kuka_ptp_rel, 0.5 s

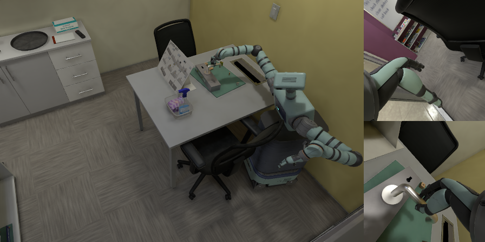R joints -9 113 28 86 106 -104 115, 505 -611 147, -6 -2 -100, 23 -97 1, 15, tips 13 25 104, 20 52 106, 5 52 105. L joints -50 65 94 133 127 -88 39, 326 455 175, 0 0 -100, -100 0 0, 81, tips 13 10 103, 18 -89 104, 3 -89 105. Torso joints 82. Base. Camera 1088 1104 1440, -12 -65 -75, -99 16 2

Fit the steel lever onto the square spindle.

R: PTP_REL {A1 -0.36, A2 0.29, A3 -0.29, A4 0.02, A5 -0.10, A6 0.74, A7 0.01}
R: GRIP(0.5)
R: SET_thumb({thumb_x -0.4, thumb_y -2.1, thumb_z 0.2})
R: SET_middle({middle_x 0.1, middle_y 1.3, middle_z -0.3})
